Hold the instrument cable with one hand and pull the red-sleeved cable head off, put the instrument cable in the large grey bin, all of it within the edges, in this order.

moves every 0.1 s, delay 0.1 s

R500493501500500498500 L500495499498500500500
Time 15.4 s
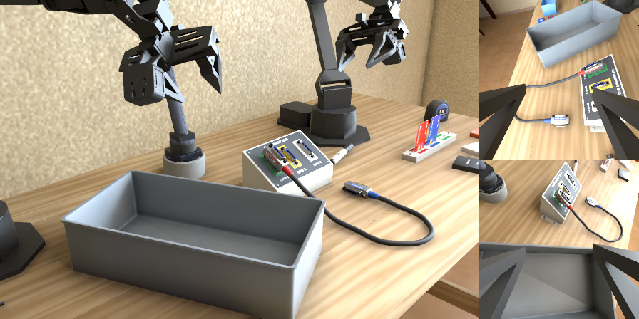C523 R483546430537580548592477467066 L557549490454562436434524571066

R503494504499499498500 L502496495497503498500
R507495510497496498500 L505498489495507495497
R513497518494493498500 L510501481493514491500
R518499524492490497497 L514503473490520488496
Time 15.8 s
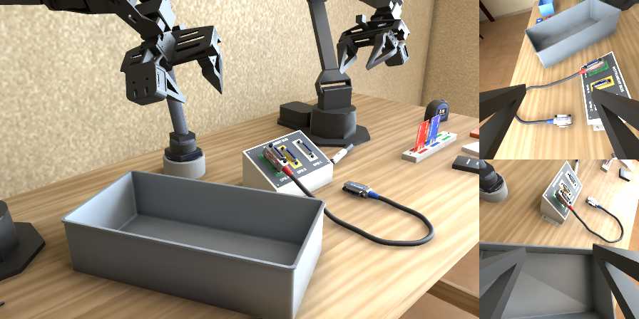C523 R484546431536580547592477469066 L558550488453562437439528574063

R521502528490489497500 L517505468488524485500
R524504530489488497500 L518507464487527483500
R525505531488487497500 L518508463487528482500
R525505531488486496497 L518509462486530482496
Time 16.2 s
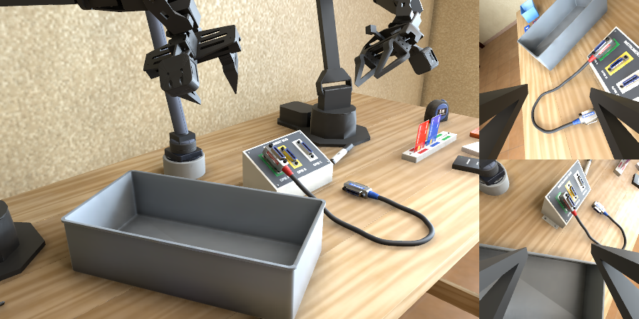C523 R490549439530585543595474484063 L563554479448564444469547583061

R523505529488486496500 L519511464486530481500
R522505528488486497500 L519513465486531480500
R521505527488486497500 L519514466486531480500
R521506527488486497497 L519514467486531480495
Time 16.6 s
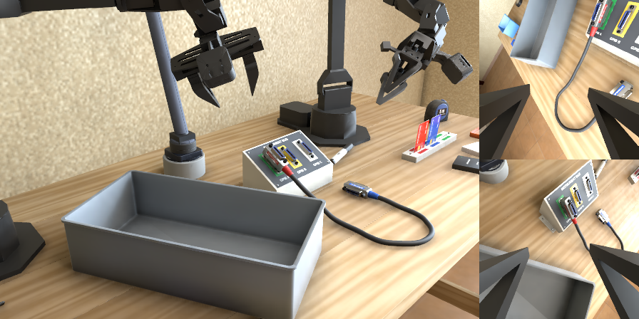C523 R497553449525590535596472502060 L569560467444568453510562578057

R520507526489486497500 L518515468486531480500
R519508524489486497500 L517516470486531480500
R518509523489486497500 L515518470486531480500
R518509522488486497497 L514519471486531480496
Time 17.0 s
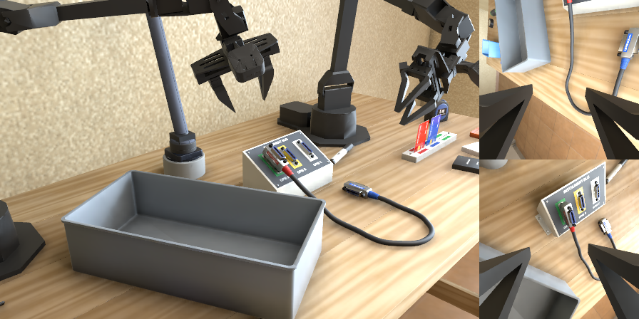C523 R504558457521594527594473521057 L575567458445575463550565557052

R517509521488486497500 L513520472485532479500
R516509521488487498500 L513521473485532479500
R515510520489487498500 L513522474486532479500
R515511519489487497497 L513523474486531479496
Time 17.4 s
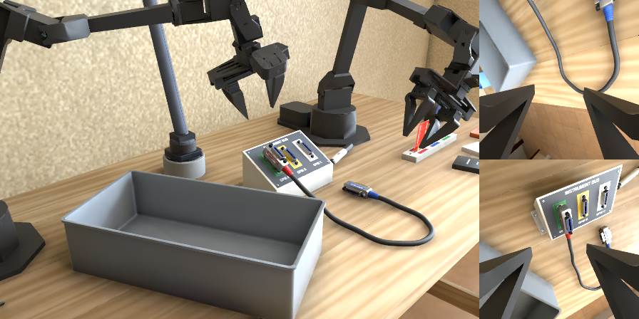C523 R509564463518597517589476538054 L579576450451582470579557523048

R515511518489486497500 L513523475486531479500
R514511517489486497500 L512523476485531479500
R513512515489486497500 L512524477485531479500
R512512514489487497500 L511525477484531479496
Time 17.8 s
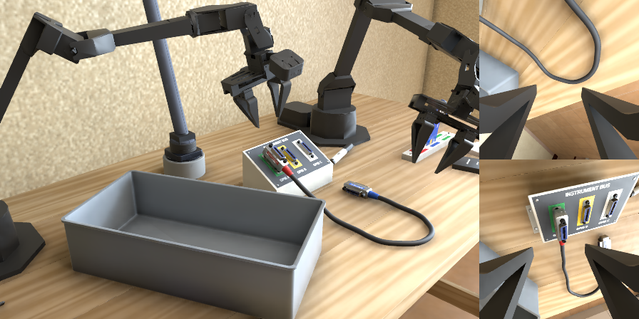C523 R513571469517598507582482554051 L583586443460588474591537484044

R510510513490489497500 L510525478485530480500
R509508511491490497497 L509523479486527482500
R507505509493491498500 L508519482488523484500
R506502507495493498500 L507513485490518487500
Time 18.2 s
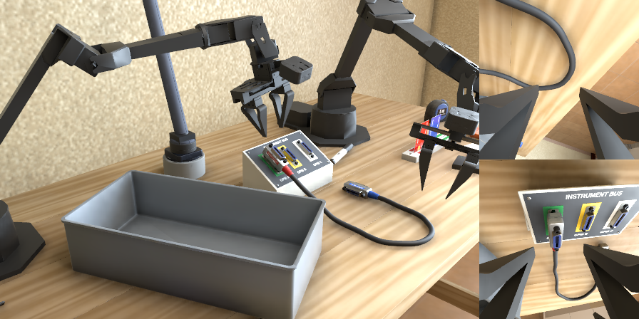C523 R516577472517599498574488566048 L586596437469591473585514449040

R505498504497495498500 L504506488492512491500
R504495503 L502500492
R503492502
hold
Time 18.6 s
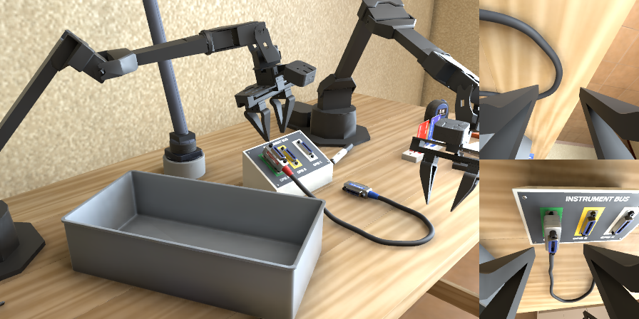C523 R517579473517598495571491570048 L588600435474592471578502438040

L500496497498501499500
R501495501499501499500 L498502497
R500502500499502501500 L496511496
R499508500498503503500 L493519495499501500500
R499512500498504503497 L492522494
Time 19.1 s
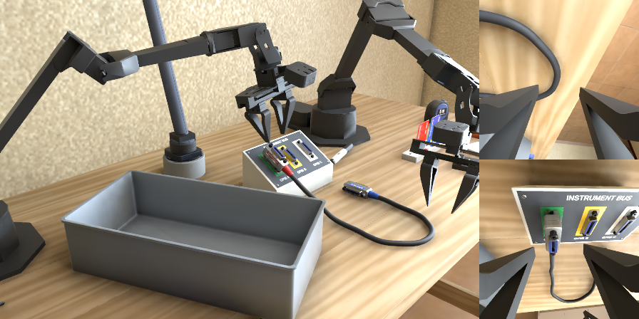C523 R517581473516599494571493570048 L588602434475592470578501437040

R499512499498503503500 L491521493
R500512500499503502496 L491520491498501500493
R501512500499502501500 L492516492
R502513499499502501493 L494510493499501500460
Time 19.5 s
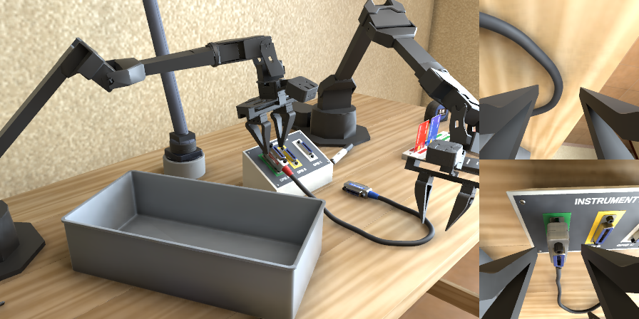C523 R516587473510599491574499567044 L586610433474592471578501437040

R502512499499502501500 L496503495499500500500
R502508498
hold
hold
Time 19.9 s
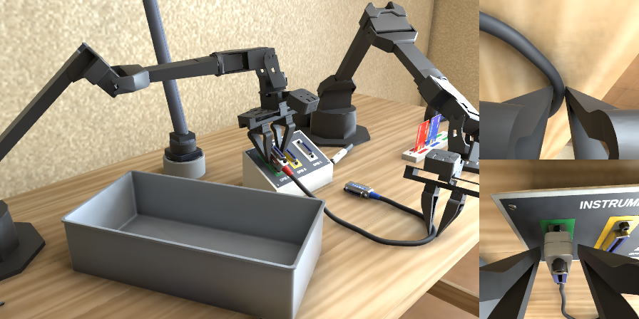C523 R516593472507599489575502566037 L586613432475592470578501437010

R502496499501501498464
hold
hold
hold
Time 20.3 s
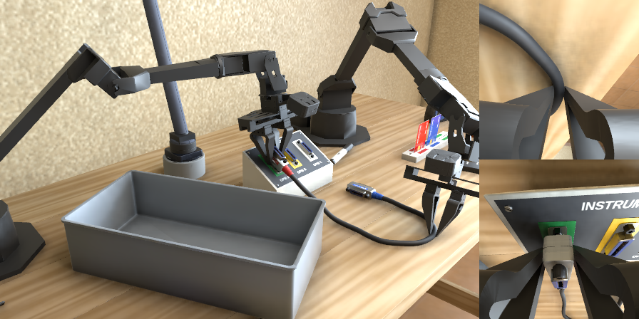C523 R516594472507599489576502565020 L586613432475592470578501437010

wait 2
R509478487501502495500
R515465476501504492500
R519457467501505490500
R522450460501507488500
R525445455501508487500
R527440451501509486500
R528439448
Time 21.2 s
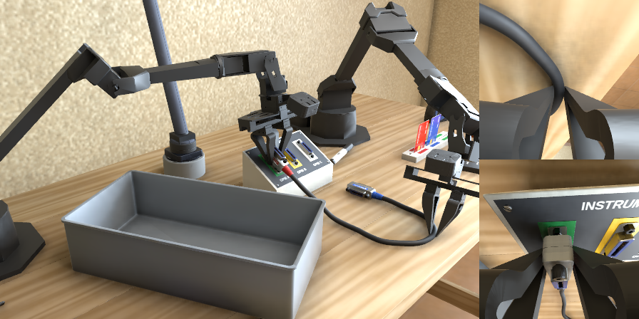C523 R516594472507599489575502566019 L586613432475592470578501438009

R528441446
R522450453501509488500
R512467474
R507474487
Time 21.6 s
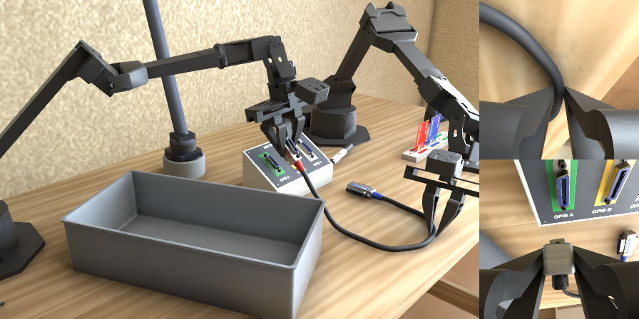C523 R522584462513599489580496560020 L586613432475592470579502439009

hold
R507475488 L494497498
R507469488502501492500 L494485498498501501500
R507462488503499490500 L494469498497499502500
R506452488505498487500 L494447497496496504500
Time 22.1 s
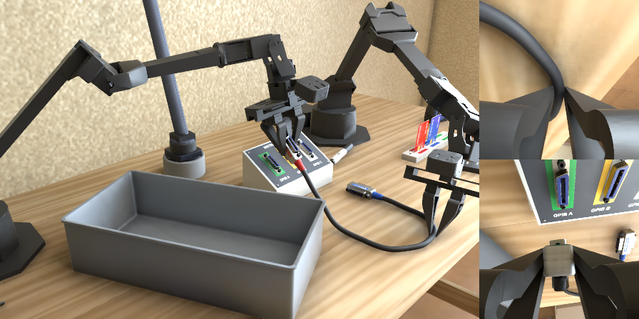C523 R522584462515598489580495560019 L586613432474592470580502440009

R504445488506497486500 L493424496494494506500
R503441488507496486500 L492407493492492506500
R502440488506496486500 L492400492491491507500
R502441488506495487500 L492400493491491507500
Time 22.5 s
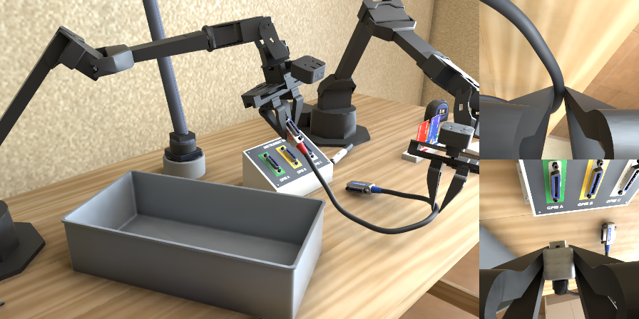C523 R522574462524597496575484564019 L585598432471590467585509448009

R500441488506495488500 L491401494491491507500
R497441488506494490500 L488401494491490508500
R493441487506494492500 L484401494491490508500
R486440485505493493500 L478401495491489509500
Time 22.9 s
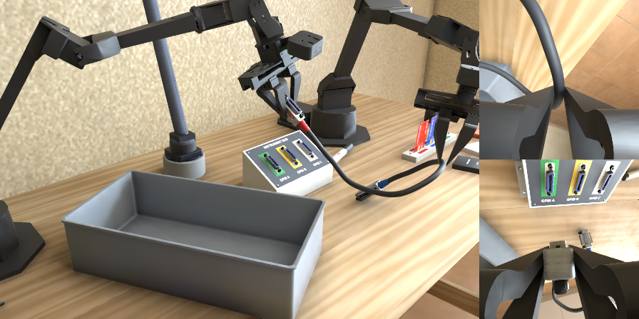C523 R522563460530595503570476567019 L584575431468586460590515460009

R480437484505493493500 L472402496491489509500
R471437484505492492500 L464404496492488510500
R461442483506491492500 L458406496492487510500
R451448481506490491500 L451412497493485511500
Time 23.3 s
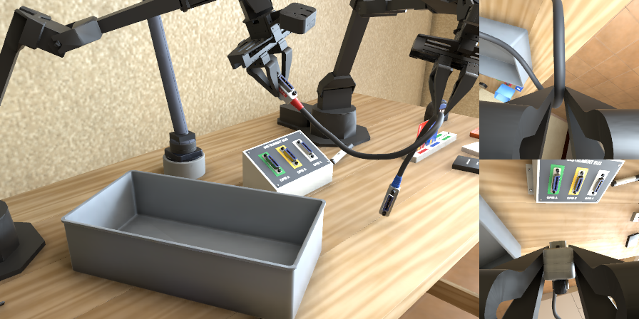C523 R516551455532594509564471571019 L578552429466581453593525475009

R444453478505490491500 L445419498493485511500
R437462474504490492500 L440433498494484511500
R433472472502490493500 L437447498494484511500
R431480471500490494500 L436460498495484511500
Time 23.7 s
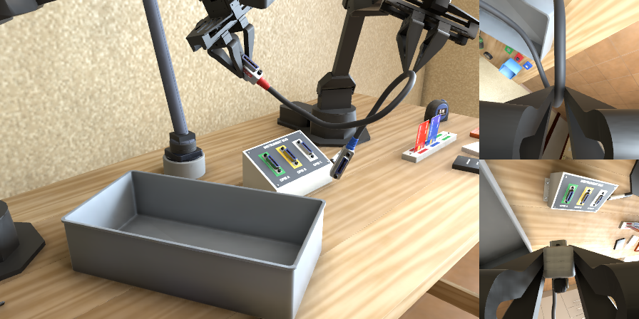C523 R499541447535592516555465576019 L562536426465577446592538494009

R431485471498490494500 L437466499495484510500
R432488471496490494500 L438472500496484511500
R433490471494491494500 L438475500496484511500
R436491471492491493500 L440475500495485511500
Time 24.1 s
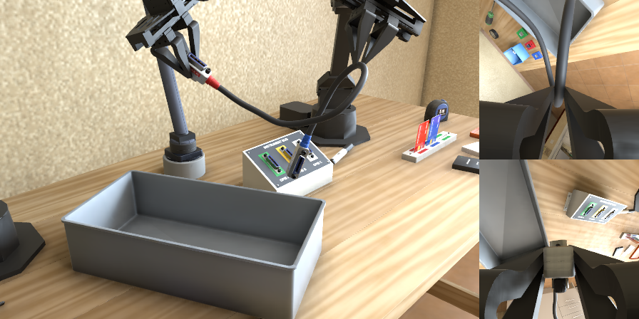C523 R477538436537591517545467583019 L542533424467574441586549512009

R438493472490491494500 L443475500495485511500
R442495472489491494500 L448477500496485511500
R447496474489491495500 L452479499496486511500
R455496477489491496500 L458484497496487510500
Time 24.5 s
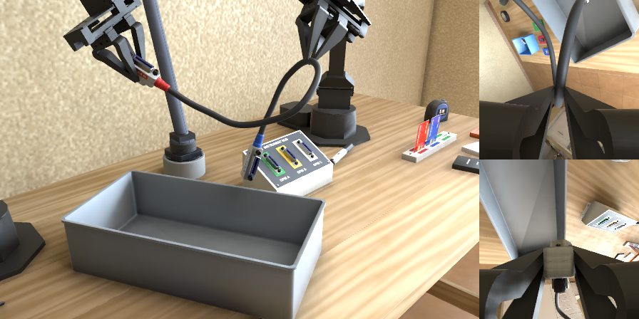C523 R458538427540591511535474590019 L523530424469570435576559528009

R461496481490491497500 L464488496496489509500
R470496486491492498500 L472488496496491507500
R477496490493494498500 L480487497496493506500
R486497494 L488486498
